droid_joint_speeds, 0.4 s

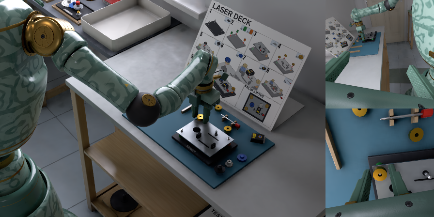R joints -25 60 34 93 99 -107 -136, 288 -613 55, 0 0 -100, -40 -91 0, 33. L joints 48 36 -42 104 -82 89 -116, 392 42 256, -40 -89 -22, -80 45 -39, 110. Torso joints 298. Base. Camera -965 -903 1195, 72 24 -65, 32 -95 0

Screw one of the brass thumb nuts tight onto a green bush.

[-0.03, 0.03, -0.02, -0.02, 0.01, 0.06, 1.31, 0.96, 0.00, 0.00, 0.00, -0.01, 0.00, 0.00, -0.01, 0.00, 0.002, 0.000, 0.000, 0.000]
